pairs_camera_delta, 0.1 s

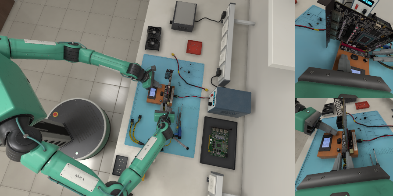R 100 48 1089, 5 -58 81, 100 6 -2, 14. L 76 -74 1130, 72 37 58, -10 89 -44, 0. Camera 1116, 0 -27 -96

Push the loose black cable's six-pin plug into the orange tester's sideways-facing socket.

R: position x=+0 y=-3 z=+0 rotation rx=-0.8 ry=+0.4 rz=+0.6 grip=-14 | L: position x=+0 y=+1 z=+3 rotation rx=-0.1 ry=-0.5 rz=+0.2 grip=+1
